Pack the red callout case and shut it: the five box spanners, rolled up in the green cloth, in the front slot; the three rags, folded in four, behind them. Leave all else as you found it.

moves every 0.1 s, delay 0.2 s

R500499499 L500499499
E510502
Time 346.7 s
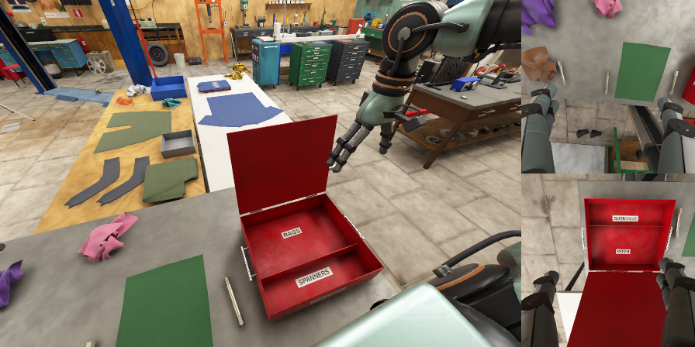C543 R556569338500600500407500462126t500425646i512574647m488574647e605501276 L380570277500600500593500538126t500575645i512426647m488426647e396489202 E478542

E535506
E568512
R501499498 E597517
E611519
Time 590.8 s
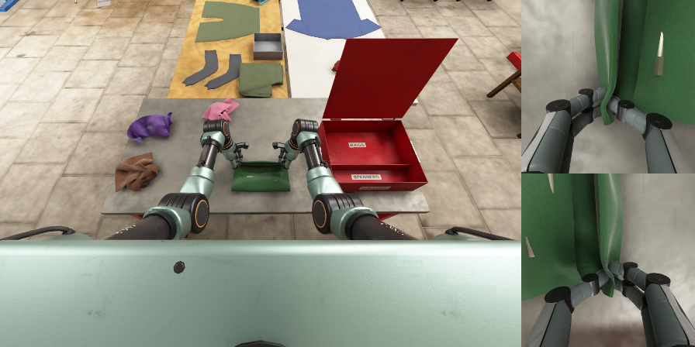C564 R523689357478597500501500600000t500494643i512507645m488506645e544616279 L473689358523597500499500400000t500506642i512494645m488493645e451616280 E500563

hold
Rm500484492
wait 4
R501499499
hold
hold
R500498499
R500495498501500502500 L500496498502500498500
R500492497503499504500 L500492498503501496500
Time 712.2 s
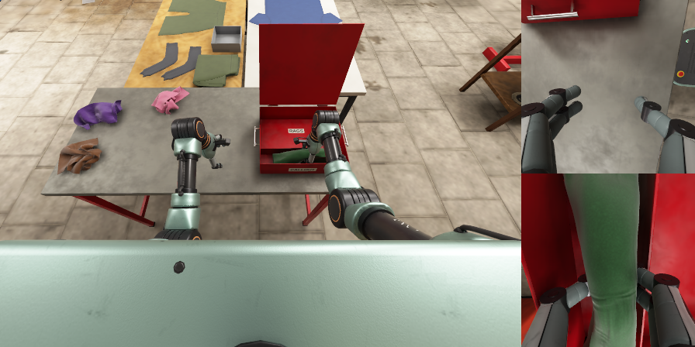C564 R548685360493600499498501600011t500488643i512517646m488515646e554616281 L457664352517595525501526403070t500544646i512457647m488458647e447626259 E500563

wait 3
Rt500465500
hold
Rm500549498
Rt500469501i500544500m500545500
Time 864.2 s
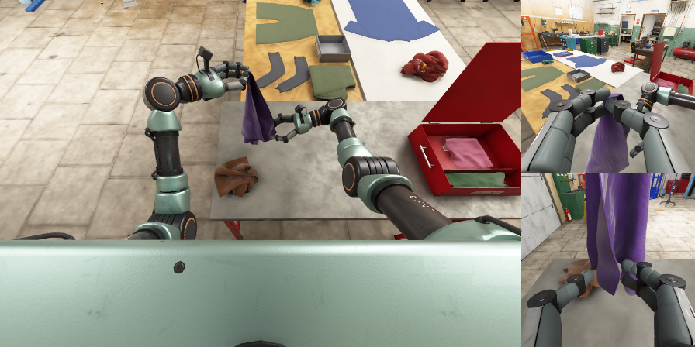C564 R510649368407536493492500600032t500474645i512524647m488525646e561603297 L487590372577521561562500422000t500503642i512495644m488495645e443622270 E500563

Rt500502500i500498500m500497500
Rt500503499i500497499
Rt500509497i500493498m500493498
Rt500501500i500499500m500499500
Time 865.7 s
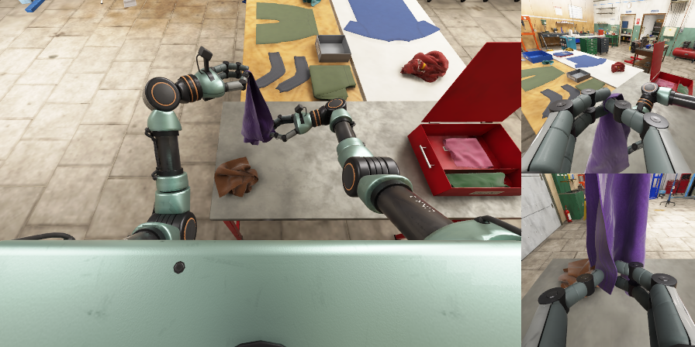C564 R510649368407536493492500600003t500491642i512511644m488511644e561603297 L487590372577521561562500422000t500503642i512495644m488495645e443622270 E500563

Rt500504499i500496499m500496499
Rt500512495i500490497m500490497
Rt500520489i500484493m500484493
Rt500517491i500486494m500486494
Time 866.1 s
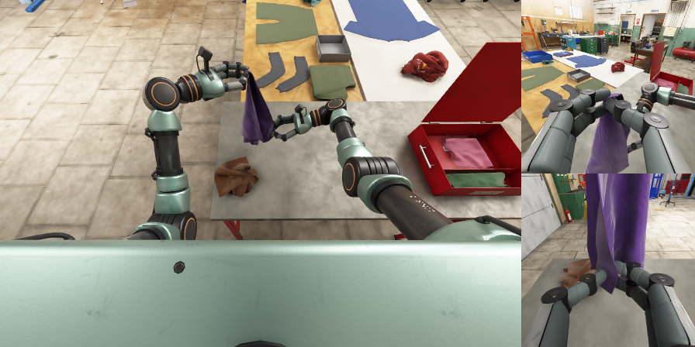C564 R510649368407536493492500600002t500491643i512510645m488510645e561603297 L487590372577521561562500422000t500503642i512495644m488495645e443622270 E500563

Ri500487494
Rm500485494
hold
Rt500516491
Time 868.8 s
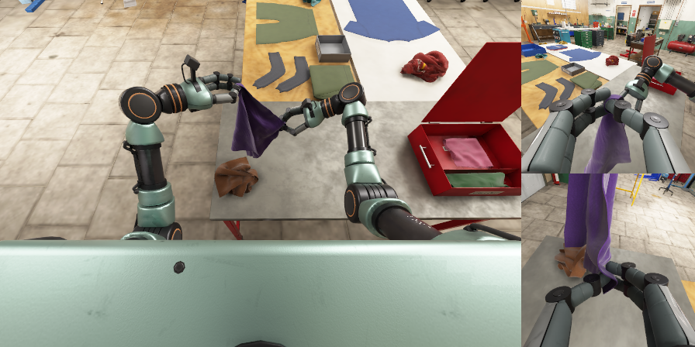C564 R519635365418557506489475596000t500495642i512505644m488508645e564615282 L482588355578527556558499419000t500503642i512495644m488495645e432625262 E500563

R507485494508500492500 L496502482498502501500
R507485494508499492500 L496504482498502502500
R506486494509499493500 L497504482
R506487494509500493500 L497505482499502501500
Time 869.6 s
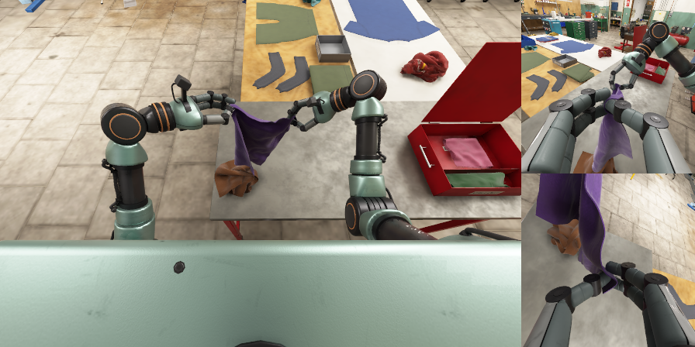C564 R525624361433571523480454587000t500495642i512505644m488508645e564619277 L478592341580533550554497416000t500503642i512495644m488495644e420626252 E500563

R505489493509499493500 L499509483498502501500
R505489493509500493500 L499510483498502502500
R504489493509500492500 L499511483498502502500
R503490492509500492500 L500511483
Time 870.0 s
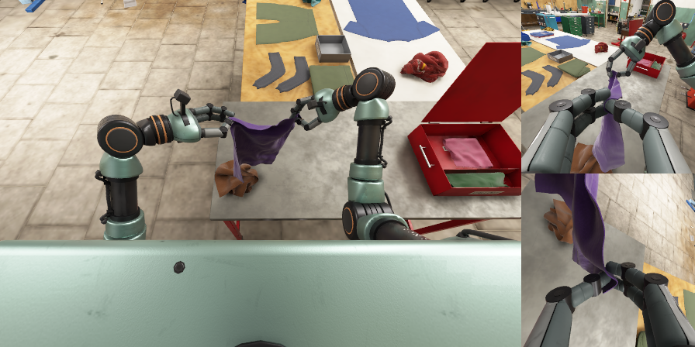C564 R527619359442575532474446580000t500496642i512505644m488508645e562620274 L478596333580536548552496415000t500503642i512495645m488495644e416626245 E500563

R503490492508500492500 L500512483499501501500
R503490492508500492500 L500513484498502502500
R503490492509500492500 L501514484498502502500
R502491492509500493500 L501513485498502501500
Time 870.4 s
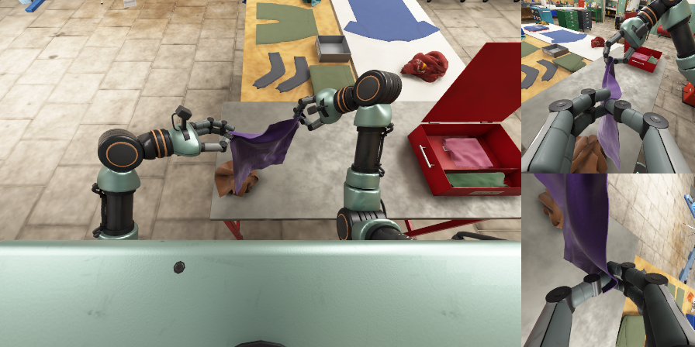C564 R529615356451576542467439572000t500496642i512505644m488508645e557622271 L478602326580539545550496414000t500503642i512495645m488495644e413626237 E500563

R502492492508500493500 L502512486499502501500
R501493492507500494500 L502511487499501501500
R501494494505500495500 L501508490499501501500
R501496496503500497500 L501505494
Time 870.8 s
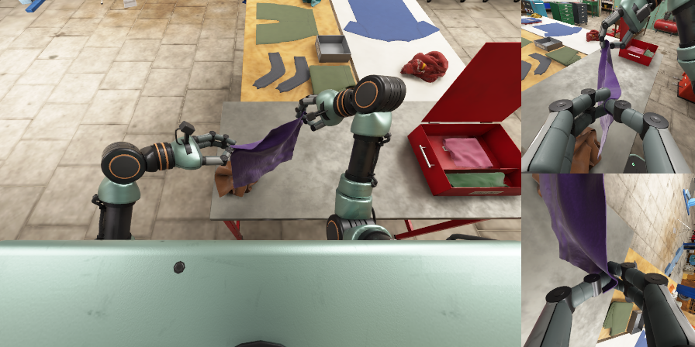C564 R530611353459575551460435564000t500496642i512505644m488508645e550624267 L478608320581541542548495412000t500503642i512495645m488495644e414625229 E500563

R500497498502500498500 L501503497
hold
hold
hold
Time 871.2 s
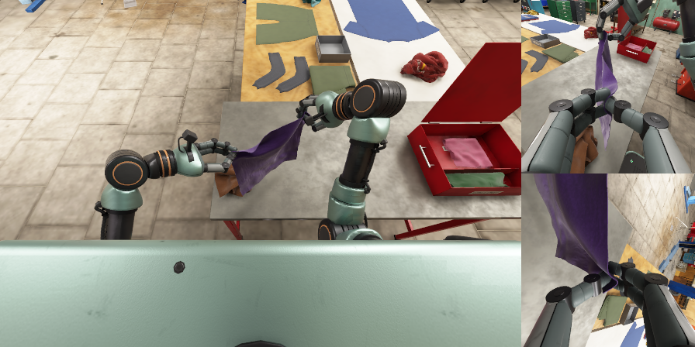C564 R530610352463575555457434561000t500496642i512505644m488508645e547624266 L479610319581542541547494412000t500503642i512495645m488495644e414625228 E500563

hold
hold
hold
L501499498
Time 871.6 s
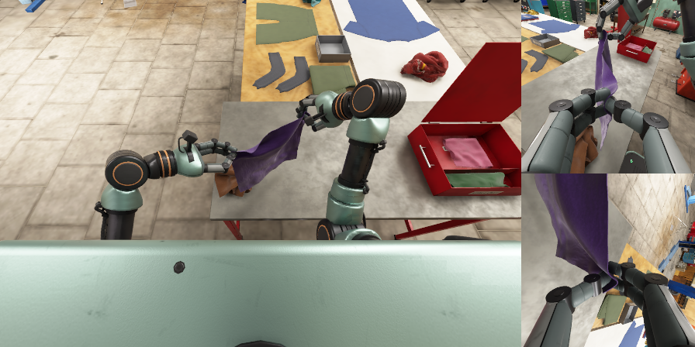C564 R530610352463575555457434562000t500496642i512505644m488508645e547624266 L479610318581542541547494412000t500503642i512495645m488495644e414625228 E500563

hold
hold
hold
hold
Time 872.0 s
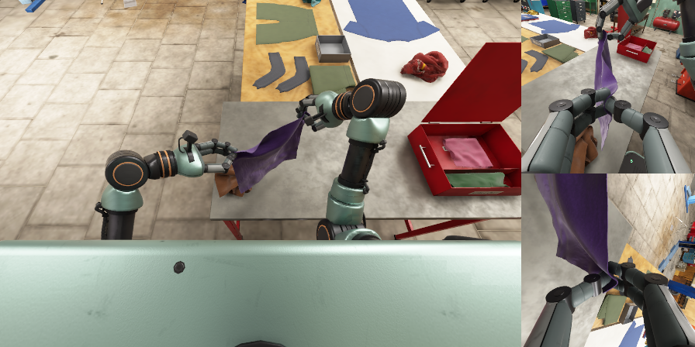C564 R530610352462575555457434562000t500496642i512505644m488508645e547624266 L479610318581542541547494412000t500503642i512495645m488495644e414625227 E500563

hold
hold
hold
hold
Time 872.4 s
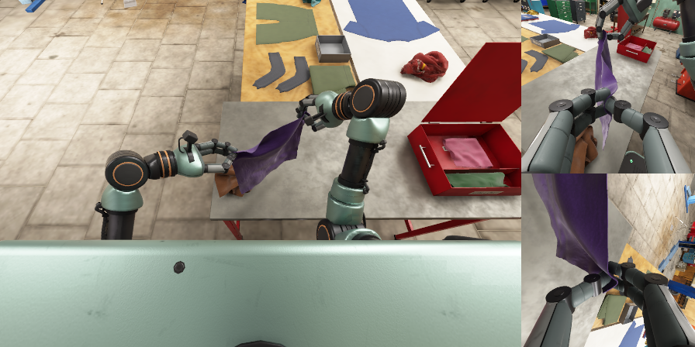C564 R530610352462575555457434562000t500496642i512505644m488508645e547624266 L479610318581542541547494412000t500503642i512495645m488495644e414625227 E500563

hold
hold
hold
hold
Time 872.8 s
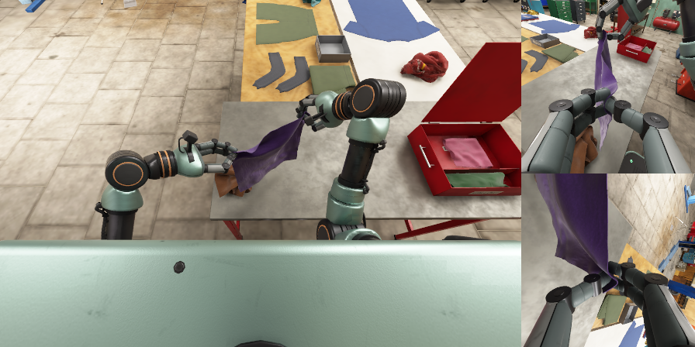C564 R530610352462575555457434562000t500496642i512505644m488508645e547624266 L479610318581542541547494412000t500503642i512495645m488495644e414625227 E500563

hold
hold
hold
hold
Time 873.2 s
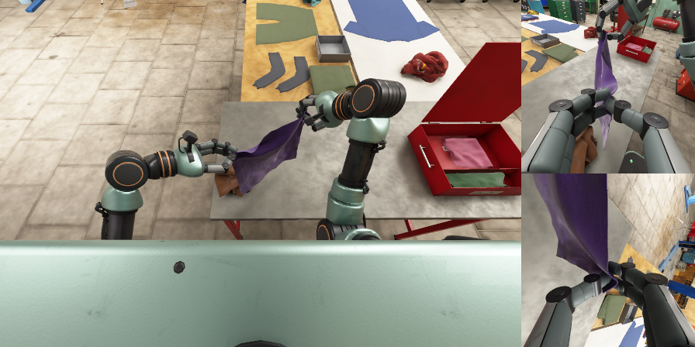C564 R530610352463575555457434562000t500496642i512505644m488508645e547624266 L479610318581542541547494412000t500503642i512495645m488495644e414625227 E500563

hold
hold
hold
hold
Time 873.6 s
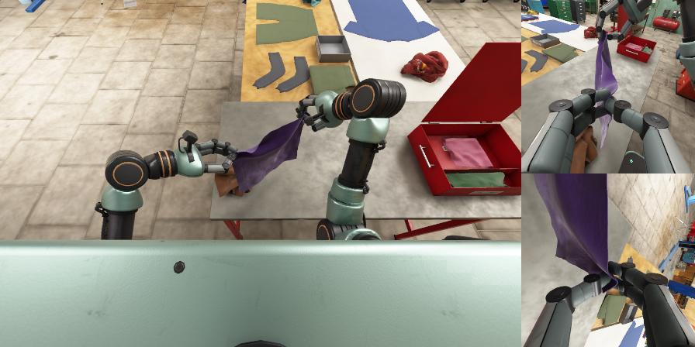C564 R530610352463575555457434562000t500496642i512505644m488508645e547624266 L479610318581542541547494412000t500503642i512495645m488495644e414625227 E500563

hold
hold
hold
hold
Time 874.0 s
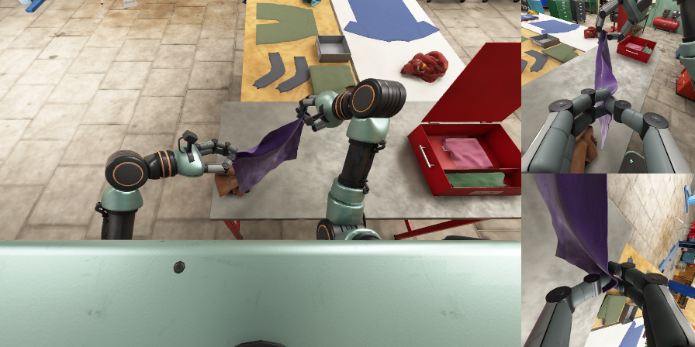C564 R530610352462575555457434562000t500496642i512505644m488508645e547624266 L479610318581542541547494412000t500503642i512495645m488495644e414625227 E500563

R502499500
L499499498
R502499500
hold
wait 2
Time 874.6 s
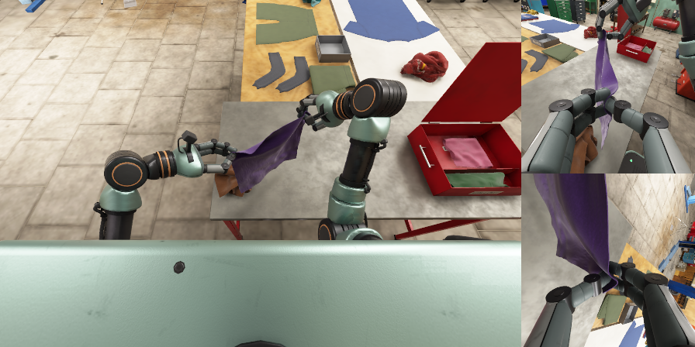C564 R531610353462575555457434562000t500496642i512505644m488508645e548624266 L478610318581542541547494412000t500503642i512495645m488495644e413625227 E500563

hold
hold
R501500499
hold
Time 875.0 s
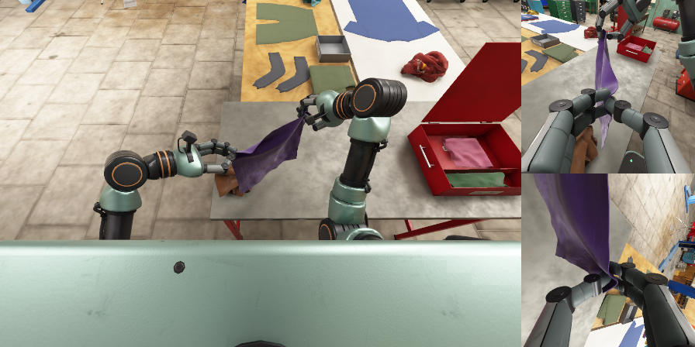C564 R531610353462575555457434562000t500496642i512505644m488508645e548624266 L478610318581542541547494412000t500503642i512495645m488495644e413625227 E500563

hold
R501499499
hold
hold
B500499500
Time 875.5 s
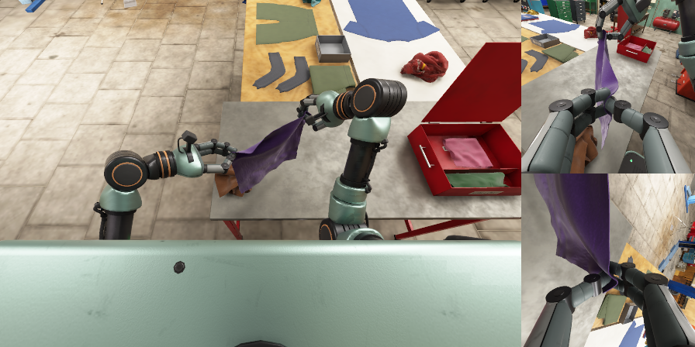C564 R531610353463575555457434562000t500496642i512505644m488508645e548624266 L478610318581542541547494412000t500503642i512495645m488495644e413625227 E500563

B499495503
B498486508
B497475514
R505499498500500501500 B496465520
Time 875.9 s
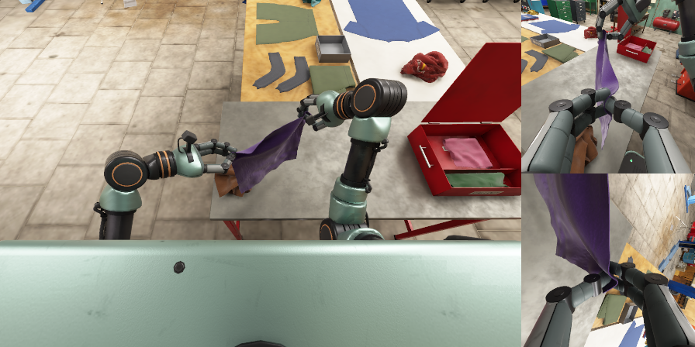C564 R531610353463575555457434562000t500496642i512505644m488508645e550624266 L479610318581542541547494412000t500503642i512495645m488495644e415625226 E500563

B495456525
B495450529
B494444532
B493438535
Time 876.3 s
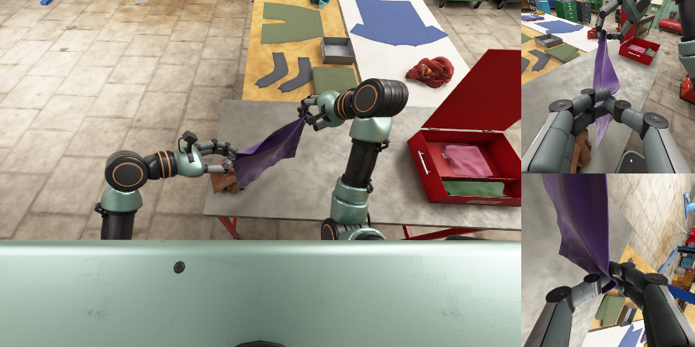C563 R532610353462575555458434562000t500496642i512505644m488508645e552624267 L479610318581542541547494412000t500503642i512495645m488495644e417625226 E500563

B493434538
B494434538
Rt500516491 B494432539
Ri500488494 B494435538
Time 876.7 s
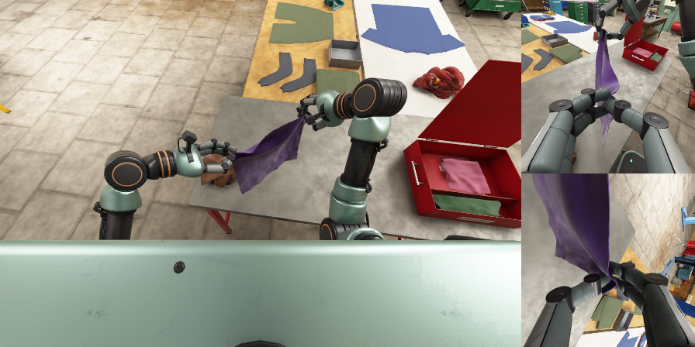C563 R531610353462575555458434562000t500496642i512505644m488508645e552624267 L479610318581542541547494412000t500503642i512495645m488495644e417625226 E500563

R500500500 B494437536
Lm500513493 B494441534
B494448530
B495456526
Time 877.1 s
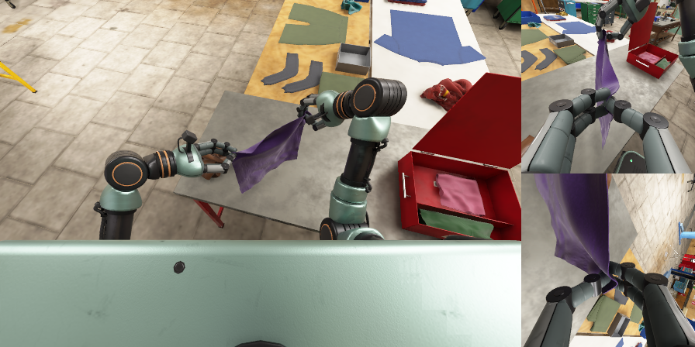C563 R531610353462575555458434562000t500496642i512505644m488508645e551624267 L478610318581542541547494412000t500503642i512495645m488495644e416625226 E500563

B496464521
B497473516
B498483510
B499492505
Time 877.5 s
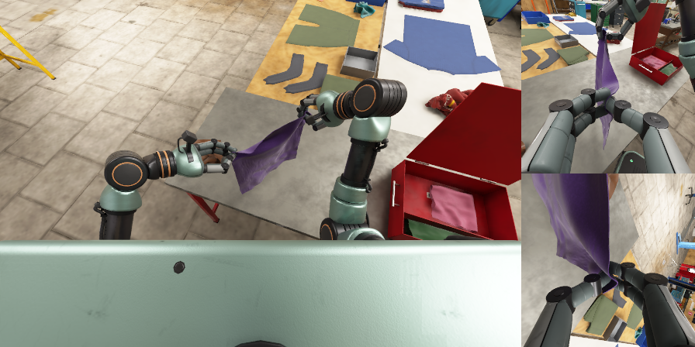C563 R531610353462575555458433562000t500496642i512505644m488508645e548624267 L478610318581542541548494412000t500503642i512495645m488495644e413625227 E500563

L496500499500500500500 B498494505
B495488512
B491477523
B488466533
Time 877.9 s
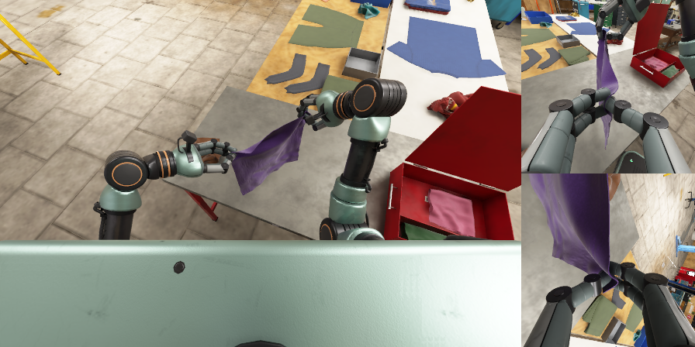C564 R531610353462575554458434562000t500496642i512505644m488508645e550624266 L478611318581542541547494412000t500503642i512495645m488495644e414625226 E500563

B485457542
L508498497 B483449549
B481443555
B480440558
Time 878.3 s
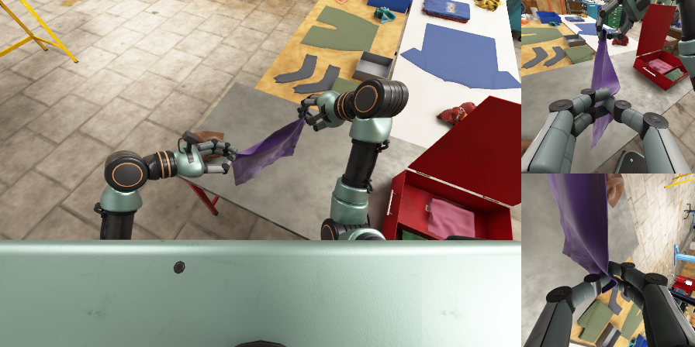C564 R532610353462575555458434562000t500496642i512505644m488508645e553624266 L479610318581542541547494412000t500503642i512495645m488495644e418625224 E500563

B480438561
B480438562
B480438561
B481440558
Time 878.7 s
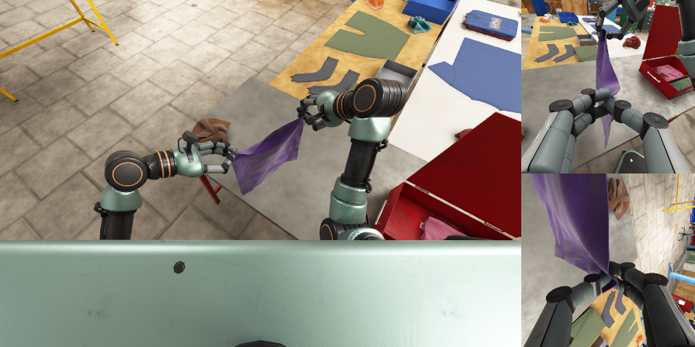C563 R531610353462575555458434562000t500496642i512505644m488508645e551624267 L478611318581542541547494412000t500503642i512495645m488496644e417625225 E500563

B482443556
B484451549
Ri500488494 B485457543
B488465535
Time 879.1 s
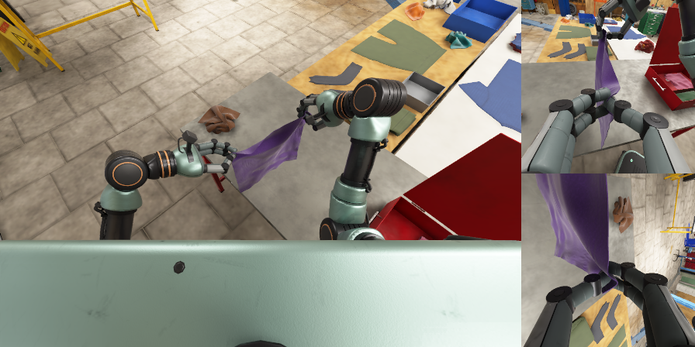C563 R531610354462575555458433562000t500496642i512505644m488508645e549624267 L478610319581543541547495412000t500503642i512495645m488496644e415625226 E500563

B491475525
B494485515
hold
hold
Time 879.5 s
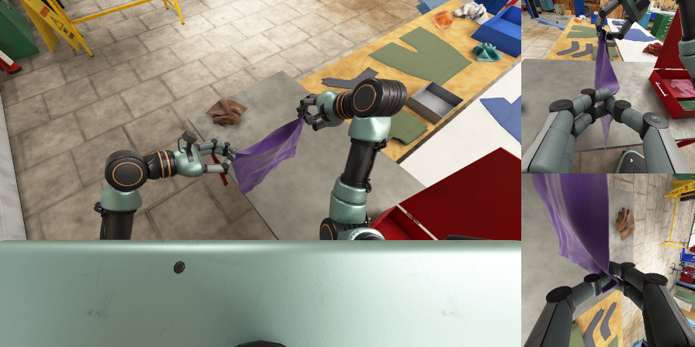C563 R531610353462575555458433562000t500496642i512504644m488508645e548624267 L478610318581543541548495412000t500503642i512495645m488496644e413625228 E500563

hold
hold
hold
L503498497
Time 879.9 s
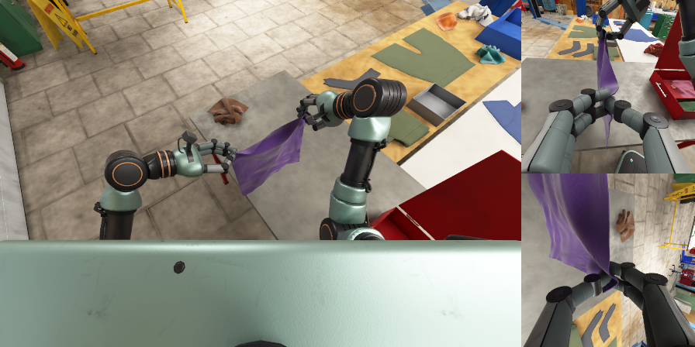C564 R531610353462575555458434562000t500496642i512504644m488508645e549624266 L479611318581542541547494412000t500503642i512495645m488496644e414625227 E500563

hold
hold
hold
hold
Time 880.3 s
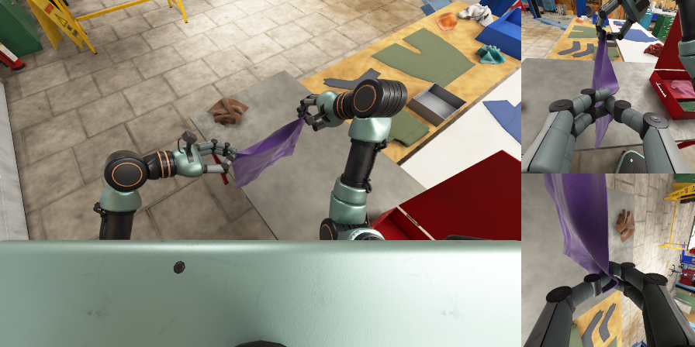C563 R531610353462575555458434562000t500496642i512504644m488508645e548624266 L478610318581542541547494412000t500503642i512495645m488496644e413625228 E500563

hold
hold
hold
hold
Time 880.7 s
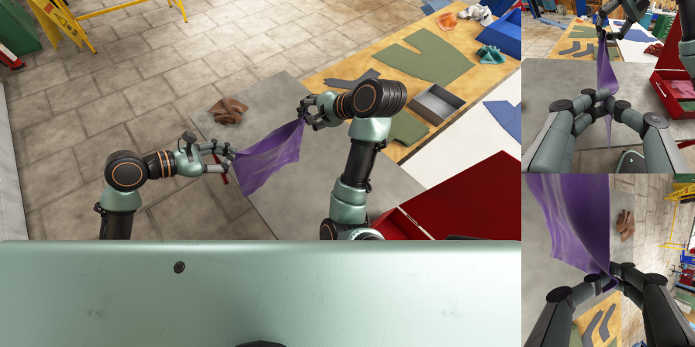C564 R531610353462575555458434562000t500496642i512504644m488508645e549624266 L478610318581542541547494412000t500503642i512495645m488496644e413625227 E500563

hold
hold
R500501499 L500502499
R500503499 L500505499500499501500
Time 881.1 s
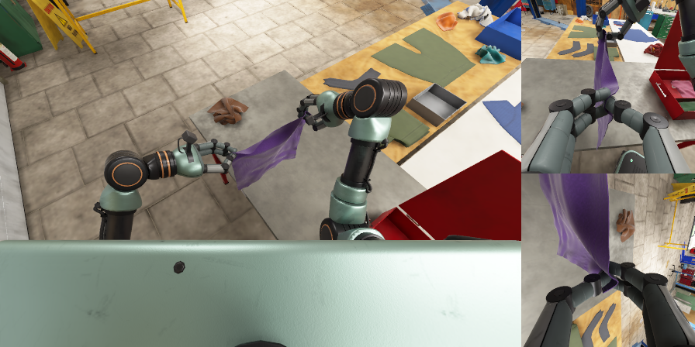C564 R531610353462575555458434562000t500496642i512504644m488508645e549624266 L478610318581542541547494412000t500503642i512495645m488496644e413625227 E500563

R500505498 L501509498500498502500
R501507499501500500500 L501511498500497503500
R501508499 L501513499500497503500
R500509499501500501500 L500513500500497503500
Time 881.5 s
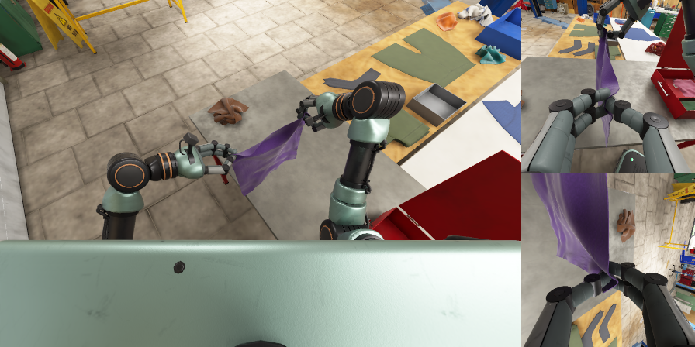C564 R531612353462575555458434562000t500496642i512504644m488508645e549624264 L478614318579544542549495413000t500503642i512495645m488496644e418626224 E500563

R499510500 L500514500500497503500
R500511501 L500514500500497503500
R500511501 L499514500500497502500
R499511501 L499515501501497502500
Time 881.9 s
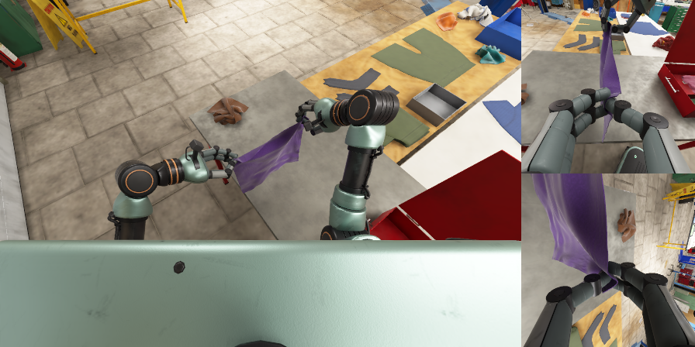C564 R531617354462574556458432561000t500496642i512504644m488508645e549626261 L478620319575547546553497415000t500503642i512495645m488496644e426627220 E500563

R498512501501499500500 L499515501501498503500
R498513502 L499515502500498503500
R497513505501499501500 L497515505
R494514508500498501500 L494516508499499501500
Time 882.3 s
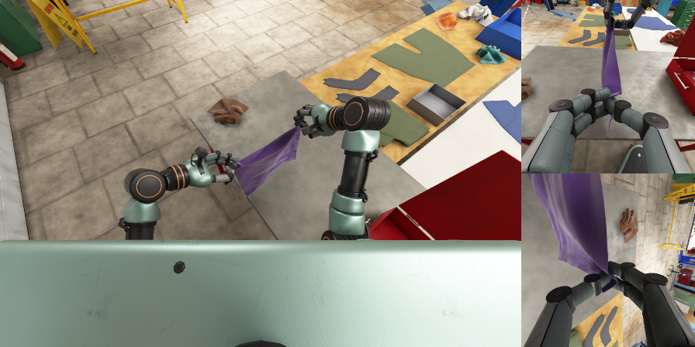C563 R530622355461573556458432560000t500496642i512504644m488508645e549626258 L478627320572550549556500417000t500503642i512495645m488496644e431626217 E500563

R491516512500498500500 L490517513
R488517516500498500500 L488517516499500501500
R487518518500497500500 L486517517499500502500
R486517519500496501500 L486517519
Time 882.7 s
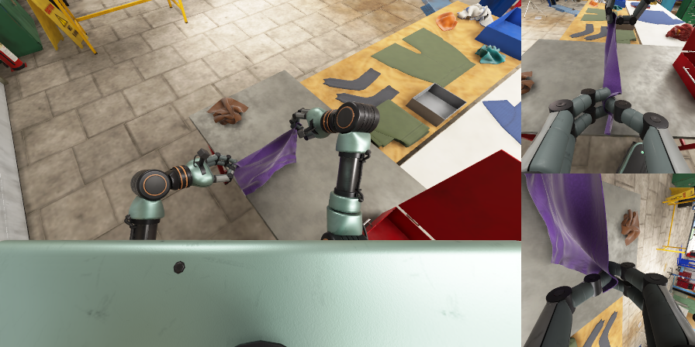C563 R527629359459573555457432559000t500496642i512504644m488508645e546626259 L475634324571551549557500418000t500503642i512495645m488496644e425627221 E500563

R487518519500496502500 L486517519
R487518519501496503500 L486517519499500501500
R488518519500496502500 L487517519499500502500
R488517518499497502500 L487517518
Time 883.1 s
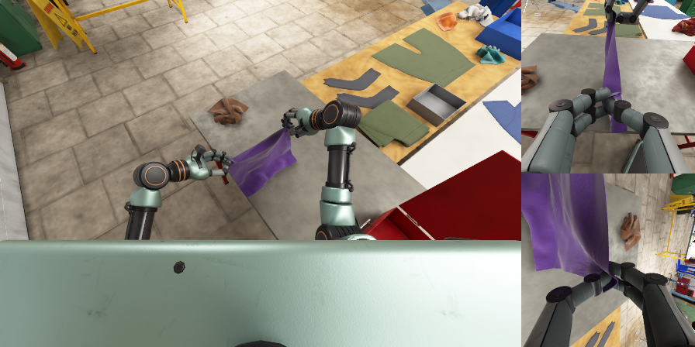C564 R521638368455573552455431557000t500496642i512504644m488508645e546624264 L469642333570553548557500418000t500503642i512495645m488496644e419627228 E500563

R489517516500497501500 L488517516
R489516514 L489517514500499501500
R489516514501498501500 L489516514
R490516514 L490516514499500501500
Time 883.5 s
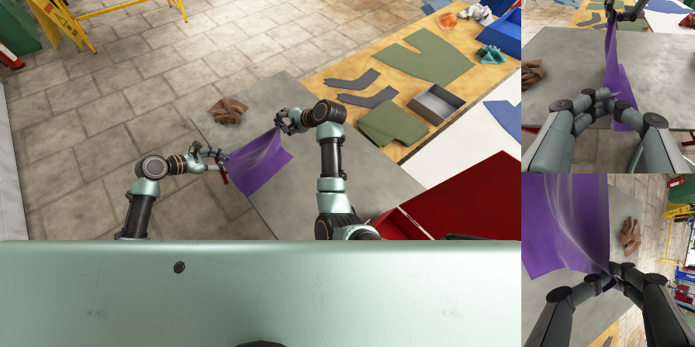C564 R516646376451572549453430555000t500496642i512504644m488508645e545621270 L463650341569554548557500418000t500503642i512495645m488496644e417627234 E500563

R491516514501499500500 L490516515499500501500
R489516515501499499500 L489517515
R489516515501500499500 L489516514500500502500
R489516514502500499500 L490516514
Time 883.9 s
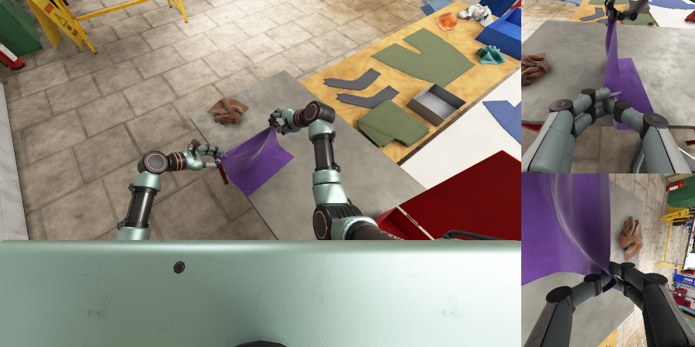C564 R511653383449571549453430553000t500496642i512504644m488508645e544618276 L458658348568556547557500418000t500503642i512495645m488496644e416626241 E500563

R491514512502501498500 L491514513
R493512510502501498500 L492512511499499501500
R495508507 L494508508
R497506504 L497506505
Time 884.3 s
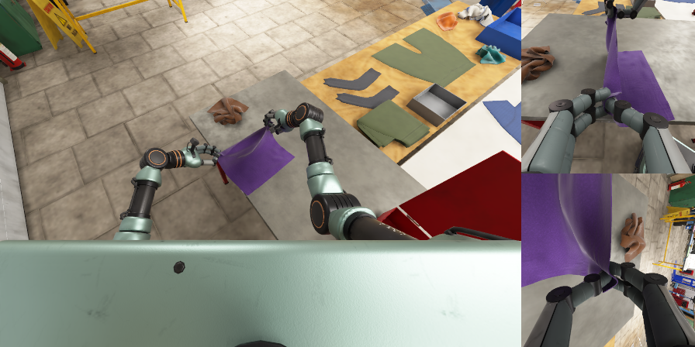C564 R506660389451571551451430552000t500496642i512504644m488508645e542615280 L454665354568557547557500418000t500503642i512495645m488496644e416626247 E500563

R498502502
hold
R501498499
L500499499
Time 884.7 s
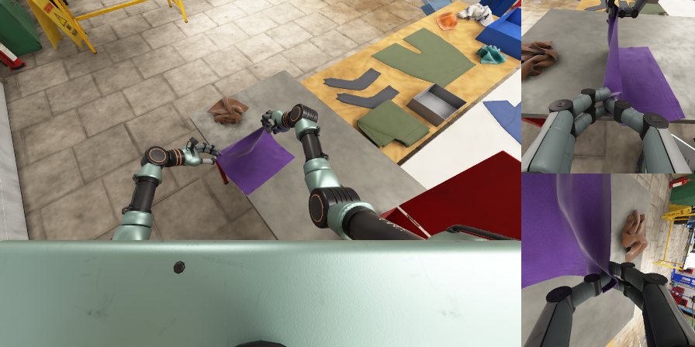C564 R505663391452571551451430551000t500496642i512504644m488508645e542614282 L452667356567557547557500418000t500503642i512495645m488496644e416626249 E500563

hold
hold
R502499497 L502499497500501500500
R504499496 L504499495501501500500
R506499493 L507499493501501501500
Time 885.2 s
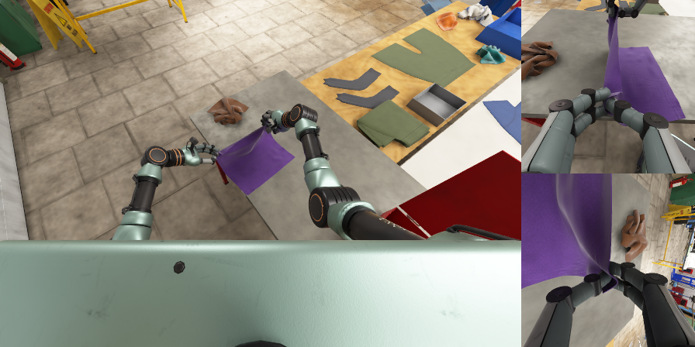C564 R505663391452571551451430551000t500496642i512504644m488508645e542614282 L452668356567557547557500418000t500503642i512495645m488496644e416626249 E500563

R508499491500501501500 L508498492501501501500
R509500491500502501500 L509498491502501501500
R509500491 L510499490502501501500
R509500491501501500500 L510499490502502501500
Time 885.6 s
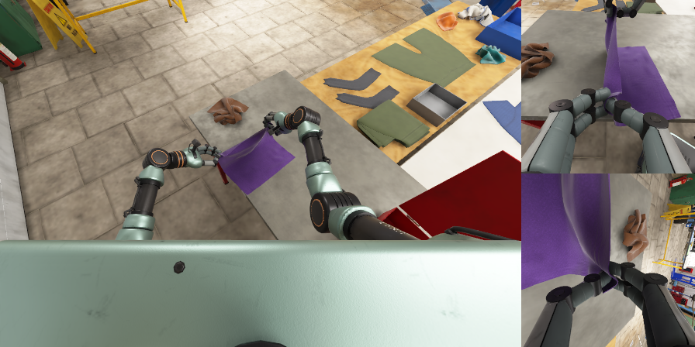C564 R508663388452571552452429552000t500496642i512504644m488508645e543616279 L455667353567557547556502417000t500503642i512495645m488496644e418626246 E500563

R510500491501501500500 L510499490502502501500
R510500490501501500500 L510499490503503503500
R511501489501501501500 L511500489505504504500
R511501490501501502500 L512501488506505504500
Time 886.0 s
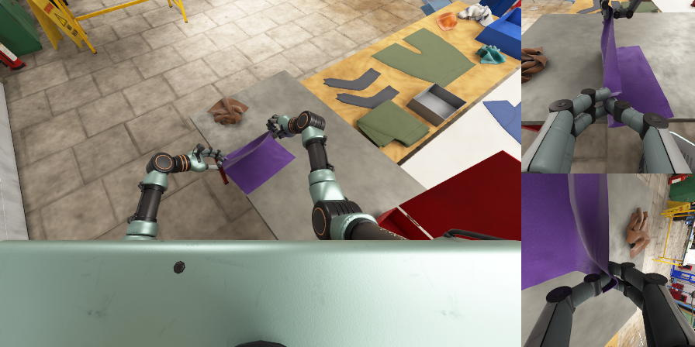C564 R512664385453570553453429552000t500496642i512504644m488508645e544619274 L460668349567557547553507415000t500503642i512495645m488496644e421627242 E500563

R511501489502501502500 L512501488506505504500
R511502489 L512502488505505504500
R511503489501501501500 L511502488506505504500
R511504489501501501500 L511504488507505504500
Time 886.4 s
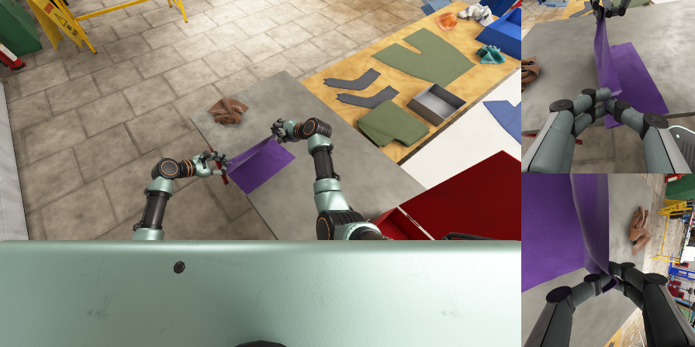C564 R516665381452568555455427551000t500496642i512504644m488508645e547623268 L464668345567557547546517413000t500503642i512496644m488496644e424628238 E500563

R511506489502501501500 L512505488508506504500
R512509489502501501500 L512507488508507504500
R511511488501501502500 L512509488509507504500
R511512489501501501500 L511511488509506504500
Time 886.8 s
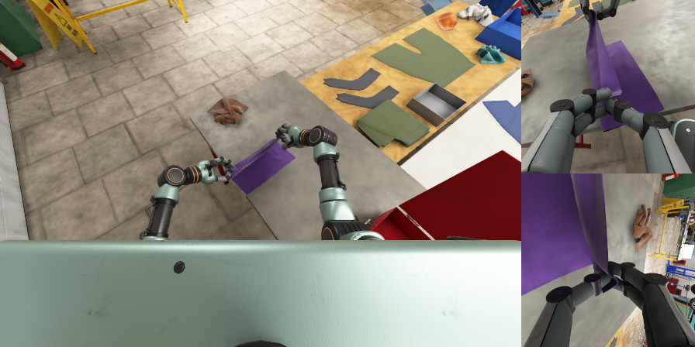C564 R521668376452566558457425550000t500496642i512504644m488508645e551625263 L469671340568556547536530412000t500503642i512497644m488496644e429629233 E500563

R510513490501501501500 L510511489508506505500
R509513491501502501500 L509511490508506505500
R508513491501502501500 L508511491508506504500
R507512492 L508510492507505504500
